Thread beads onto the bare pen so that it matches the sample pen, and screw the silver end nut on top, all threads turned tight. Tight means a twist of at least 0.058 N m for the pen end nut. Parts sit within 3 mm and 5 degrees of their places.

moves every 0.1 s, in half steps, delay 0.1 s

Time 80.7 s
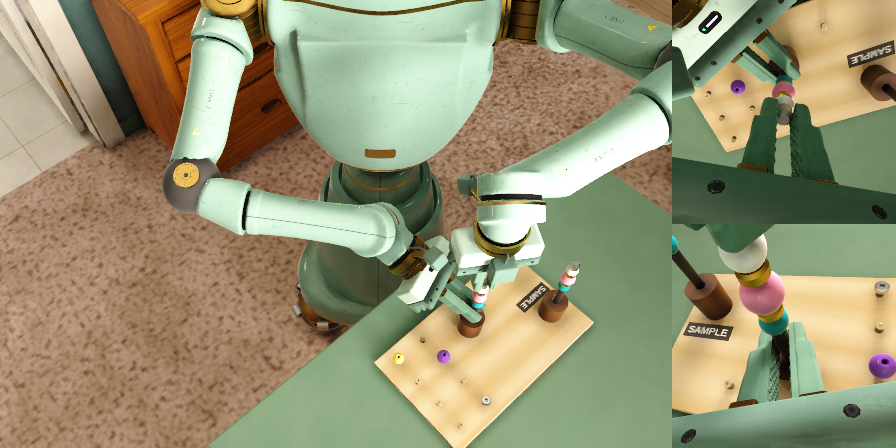C558 R548738355574552458451500413010e438701395 L546716356499600501600501505012e607651396

L501500503500606500500
L499500502500606500500
L499500502500608500500
L499500502500608500500
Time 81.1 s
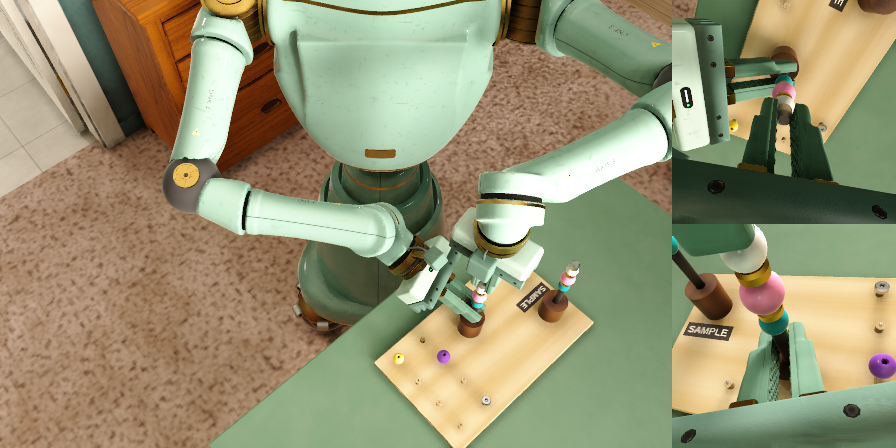C558 R548738355574552458451500413010e438701395 L546716356499600501571501430012e609658394

L499500502499606502500
L499500502501606503500
L501500503500608500500
L499500502500606500500
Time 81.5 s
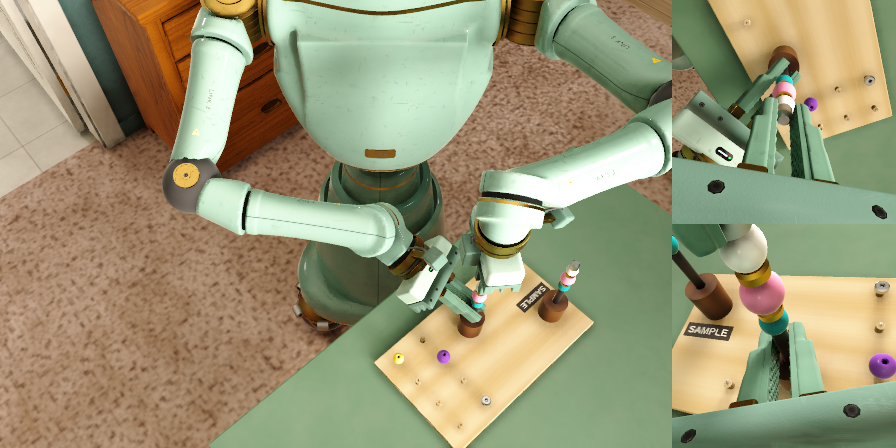C558 R548738355574552458451500413010e438702395 L546716356499600501497501400012e609666393

L499500502500608500500
L499500502499606502500
L501500503499606502500
L501500503500608500500
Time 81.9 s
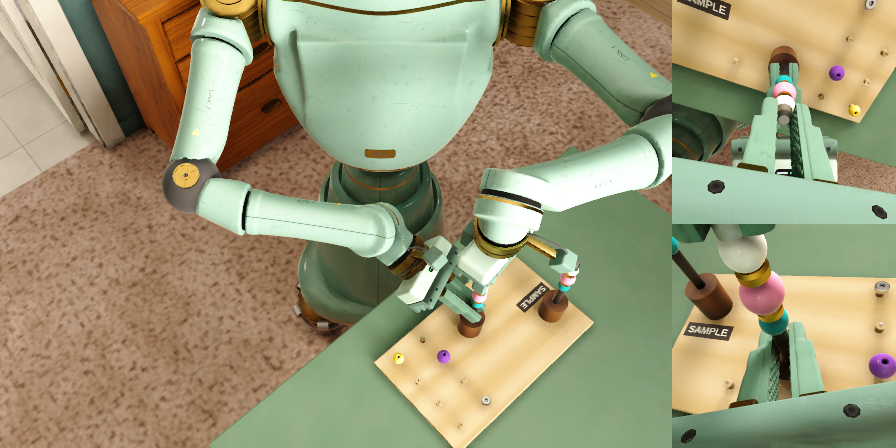C558 R548738355574552458451500413010e438702395 L546716356499600501425500434012e609673392

L499500502500606500500e491540495
L499500502500606500500
L499500502500608500500
L499500502499608502500e496516500
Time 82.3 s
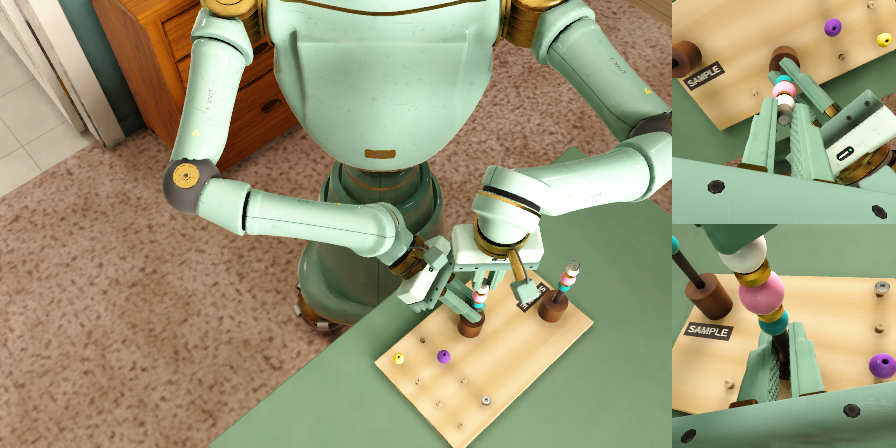C558 R548738355574552458451500413010e438702395 L546716357499600501401499510012e607681391

L501500503501606503500e500500500
L501500503500606500500e502498501
L499500502500606500500e500500500
L499500502500604500500e500500500
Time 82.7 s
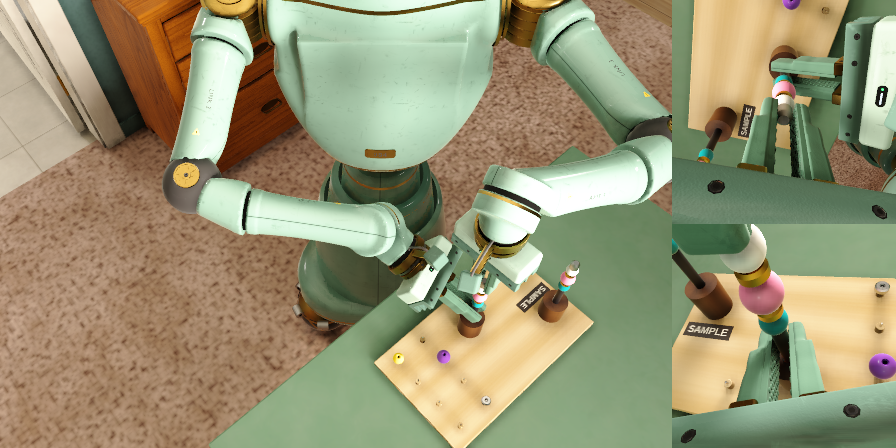C558 R548738355574552458451500413010e438701395 L546716357499600501440499580012e607683391

L501500503500588500500
L501500503502568501500
L499500502502538501500
L499500502500512500500
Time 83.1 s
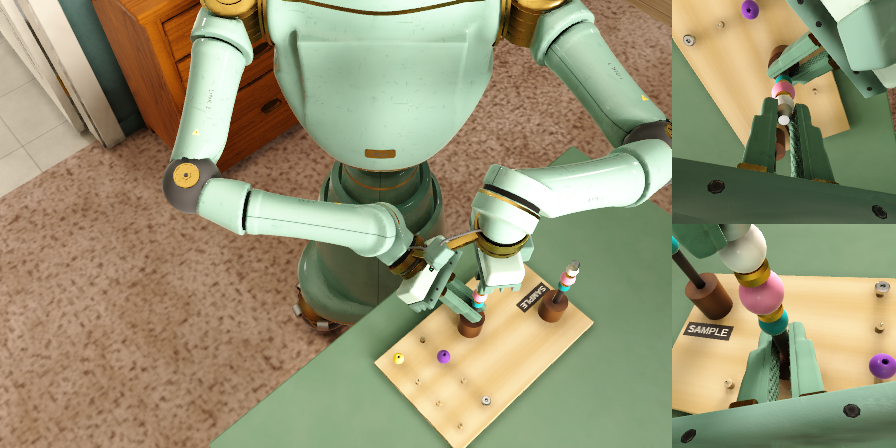C558 R548738355574552458451500413010e438701395 L546716357499600501495499600012e606685390

L499500502500502500500
R500498500
L499500502500500500510
hold
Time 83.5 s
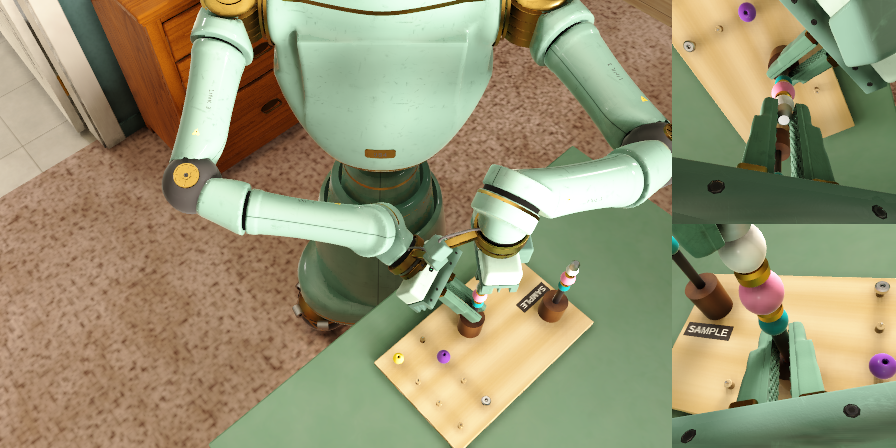C558 R548738355574552458451500413010e438701395 L546716357499600501498499600013e606685390

hold
hold
L502498501500494500500
L502498501500472500500
L500498500500446500500
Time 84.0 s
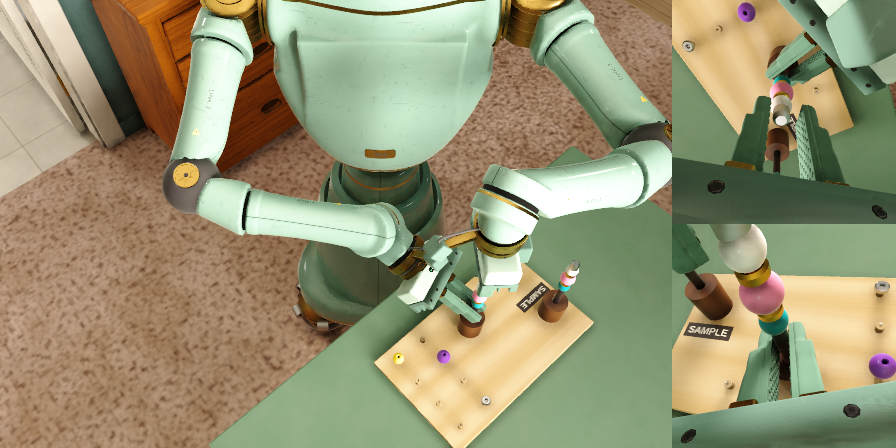C558 R548738354574552458451501413010e438701395 L546716357499600501496499600022e606685390

L499500502500422500500
L499498502500404500500
L500498500501396498500
L500498500501396498500
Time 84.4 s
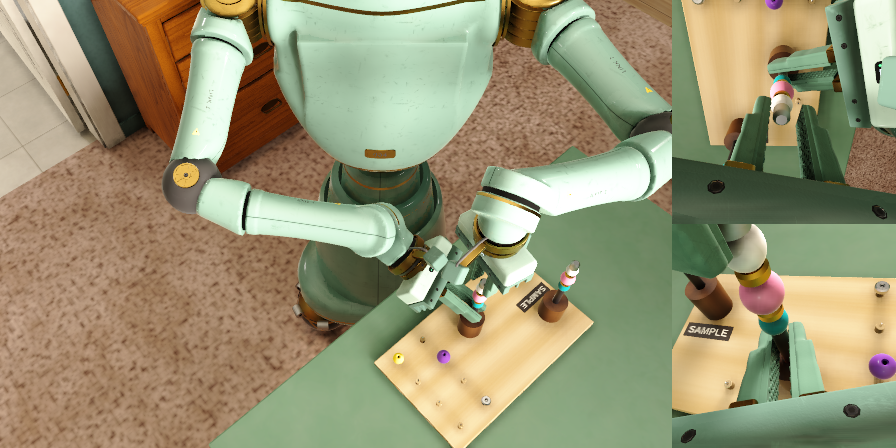C558 R548738355574552458451500413010e438701395 L546716357499600501443499582022e608679391

L502498501500396500500
L501498503500396500500
L499498502500394500500
L499498502500394500500
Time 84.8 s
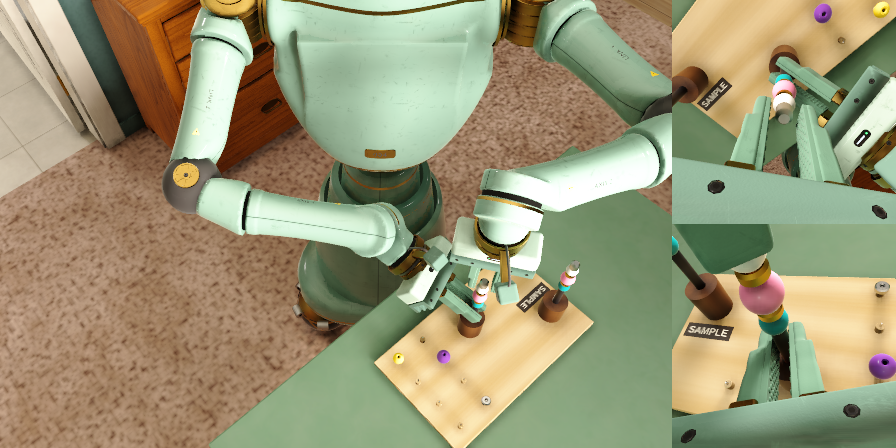C558 R548738355574552458451500413010e438701395 L546716357499600501401499516022e609671392

L499498502501396498500
L500498500501396498500
L500498500500396500500
L501498503500396500500
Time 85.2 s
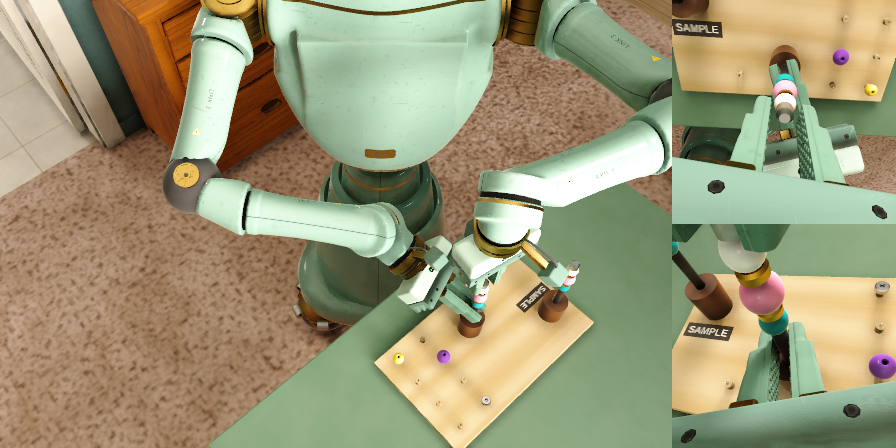C558 R548738355574552458451500413010e438701395 L546716357499600501420500440022e609664393

L501498503501396498500
L499498502501396498500
L500498500500396500500
L499500502500398500500
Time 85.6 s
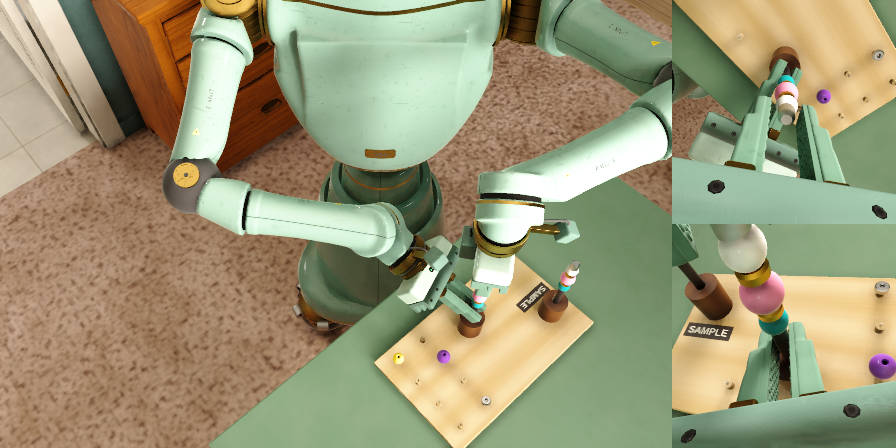C558 R548738355574552458451500413010e438701395 L546716357500600501488501401022e608657394

L499500502500412500500
L499498502502434501500
L500498500502464501500
L502498501500488500500
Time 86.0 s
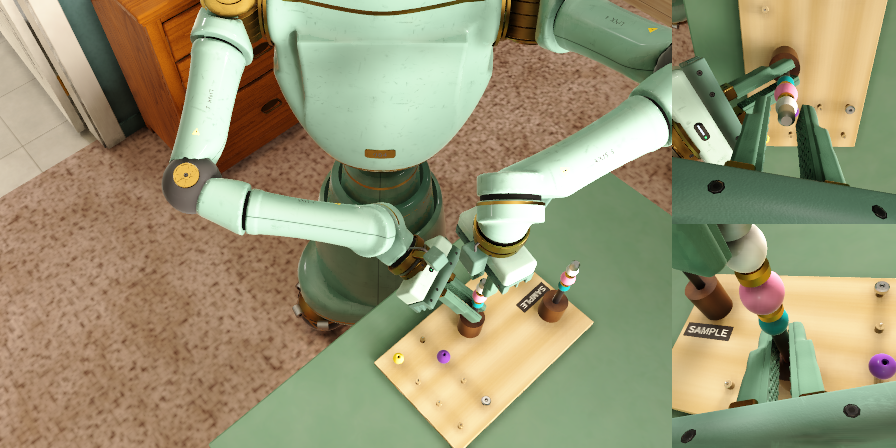C558 R548738355574552458451500413010e438701395 L546716357499600501551501414022e607651396

hold
hold
L498500499
L499500497500500500494
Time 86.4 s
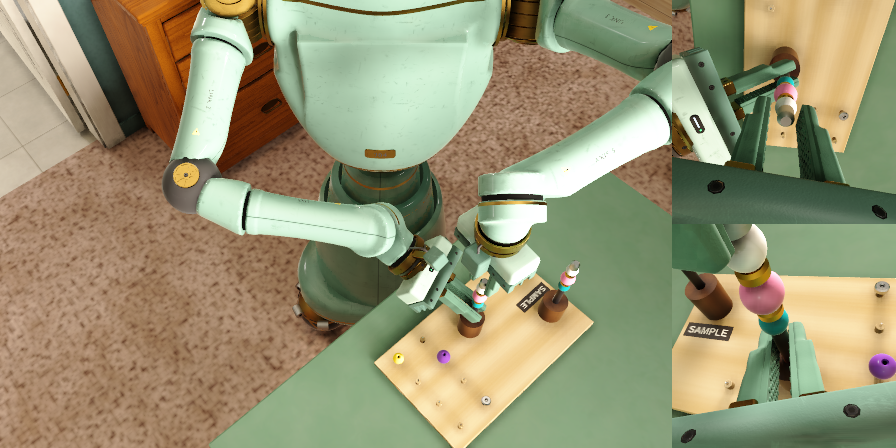C558 R548738355574552458451500413010e438701395 L546716357499600501556501417022e607651396

hold
hold
L500500500500500500494
hold
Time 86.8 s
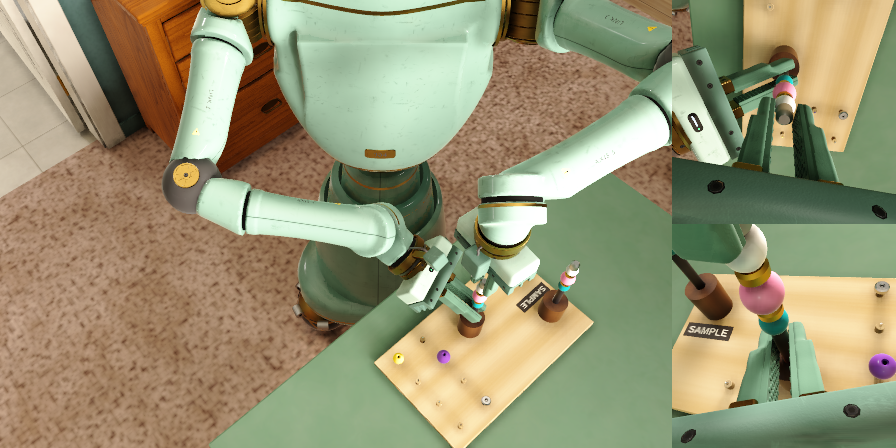C558 R548738355574552458451500413010e438701395 L546716356499600501556502417016e607651396

L500500500500500500496
hold
L499498502500502500496
L499498502500506500500
L499500502500526500500
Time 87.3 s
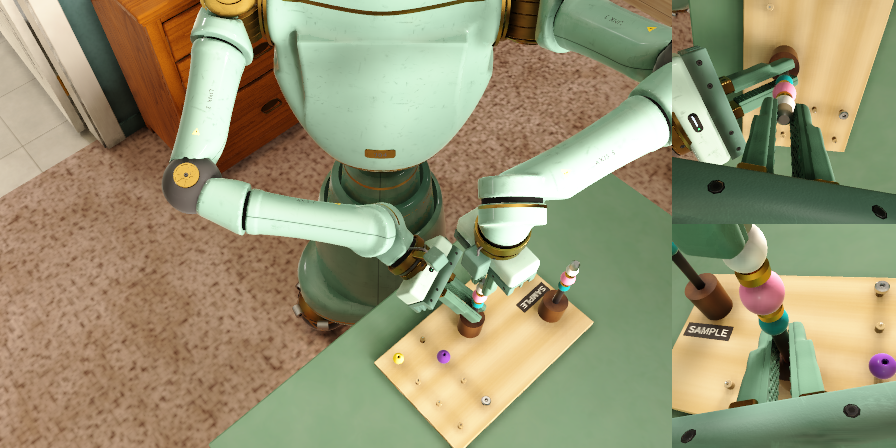C558 R548738354574552458451501413010e438701395 L546716356499600501555502417012e607651396

L502500501500552500500
L502500501499580502500
L500500500499598502500
L499500502499604502500
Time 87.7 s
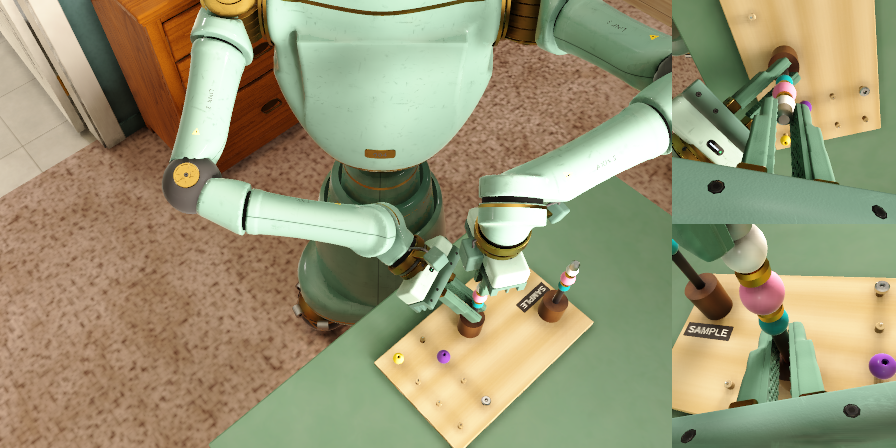C558 R548738354574553458451500413010e438701394 L546716356499600501511502401012e608655395

L499500502499604502500
L499500502499604502500
L500500500499606502500
L500500500499604502500
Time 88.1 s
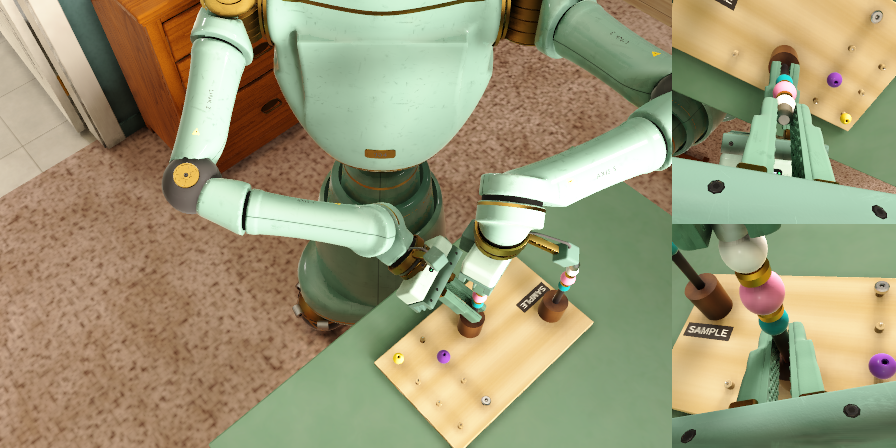C558 R548738354574552458451501413010e438701395 L546716356499600502436501423012e609663393

L499500502497604501500
L499500502497606501500
L499500502499606502500
L499500502499606502500
